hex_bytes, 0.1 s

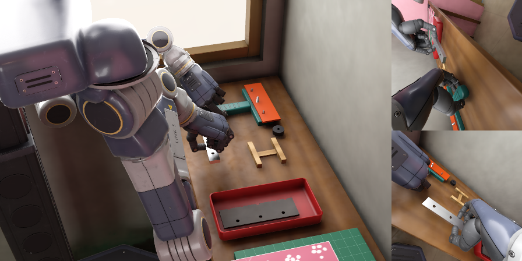R 8 792 835, 0 100 0, 98 0 20, 9, tips 19 31 107, 17 65 107, 6 45 63, -10 42 57, -22 42 51. L 31 816 1020, 58 76 28, -31 -11 94, 26, tips 16 -25 124, 24 -67 125, 7 -66 125, -10 -43 56, -22 -42 51. Base. Camera 1638, -2 66 75, 100 3 0

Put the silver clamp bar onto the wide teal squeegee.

800800800800800800FFF800800800800800800800800800800800800800800800800800800800800800E00800800800800800800800800800800800800800800800800800800
